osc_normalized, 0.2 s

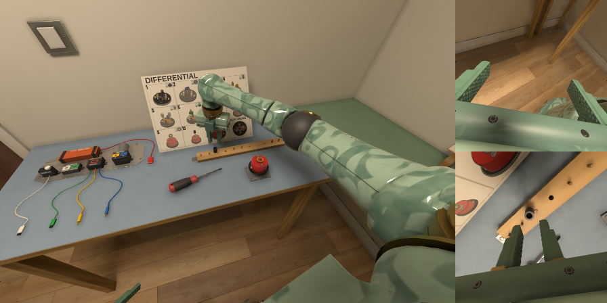R 630 -216 882, 0 1 -100, -66 -75 0, 25. L 290 134 698, 45 -73 -52, -82 -57 9, 110. Base. Camera 160 -36 1323, 63 -32 -71, -45 -89 0

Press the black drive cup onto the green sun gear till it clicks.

[0.004, -0.001, -0.025, 0.000, 0.000, 0.000, 0.55, 0.000, 0.000, 0.000, 0.000, 0.000, 0.000, -1.00, 0.000, 0.000, 0.000]
